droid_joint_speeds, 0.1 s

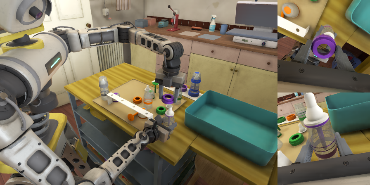R joints 24 10 -59 77 -41 -10 -112, 510 102 54, 72 67 -19, 68 -73 0, 50. L joints 91 27 -95 83 -88 87 116, 496 109 189, -1 1 -100, 86 -52 -1, 55. Torso joints 459. Base. Camera 337 -503 603, 4 85 -53, 100 -6 -2

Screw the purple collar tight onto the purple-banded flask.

[0.00, 0.00, 0.00, -0.01, 0.00, 0.00, 0.00, 0.64, -0.28, -0.10, -0.11, -0.17, -0.20, -0.28, 0.10, 0.59, 0.001, 0.000, 0.000, 0.00]
